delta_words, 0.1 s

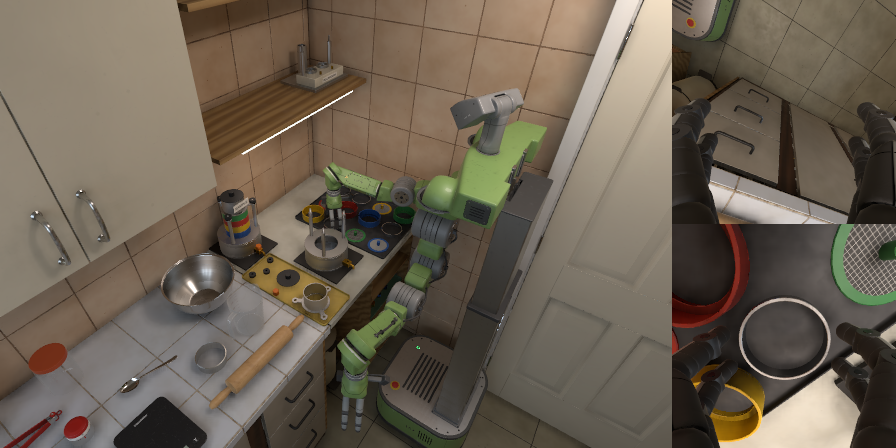R -9 1183 1474, 0 100 0, 20 0 -98, 95, tips 18 -56 147, 18 55 147, -18 55 147, -18 -55 147. L 52 1121 580, 0 100 0, -13 0 -99, 126, tips 18 74 147, 18 -74 147, -18 -74 147, -18 74 147. Base. Camera 1221, 0 63 77, 100 0 0

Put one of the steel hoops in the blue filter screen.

R down 7 cw 1 open 1t500501501i500501500m500501500r500500500 L right 0 tipaway 0 B500500500
